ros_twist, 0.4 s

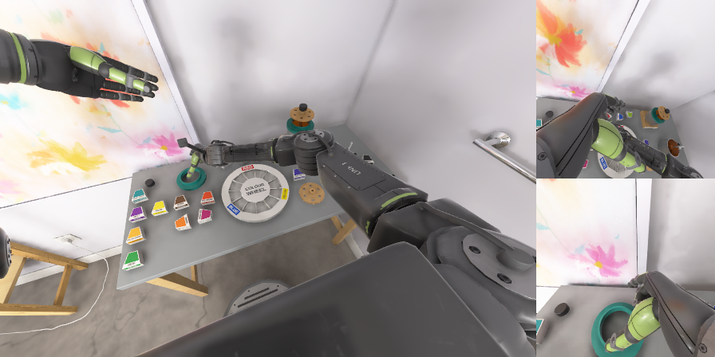R 648 103 75, 14 65 -75, 98 -19 2, 72, tips 15 -12 123, 15 105 123, 6 43 74, -10 40 66, -21 39 60. L 503 71 444, -9 -87 -48, -95 -8 31, 96, tips 15 12 123, 21 -106 124, 4 -106 125, -13 -107 122, -28 -104 102. Base. Camera 95 -24 607, 57 -21 -80, -34 -94 0

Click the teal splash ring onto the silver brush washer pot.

right_twist: {linear: {x: -0.002, y: -0.006, z: -0.003}, angular: {x: 0.00, y: 0.00, z: 0.00}}
right_gripper: {position: 0.072}
right_thumb: {thumb_x: 0.000, thumb_y: 0.000, thumb_z: 0.000}
right_index: {index_x: 0.000, index_y: 0.000, index_z: 0.000}
right_middle: {middle_x: 0.000, middle_y: 0.000, middle_z: 0.000}
right_ring: {ring_x: 0.000, ring_y: 0.000, ring_z: 0.000}
right_little: {little_x: 0.000, little_y: 0.000, little_z: 0.000}
left_twist: {linear: {x: 0.000, y: 0.000, z: 0.000}, angular: {x: 0.00, y: 0.00, z: 0.00}}
left_gripper: {position: 0.096}
left_thumb: {thumb_x: 0.000, thumb_y: 0.000, thumb_z: 0.000}
left_index: {index_x: 0.000, index_y: 0.000, index_z: 0.000}
left_middle: {middle_x: 0.000, middle_y: 0.000, middle_z: 0.000}
left_ring: {ring_x: 0.000, ring_y: 0.000, ring_z: 0.000}
left_little: {little_x: 0.000, little_y: 0.000, little_z: 0.000}
cmd_vel: {linear: {x: 0.000, y: 0.000}, angular: {z: 0.000}}
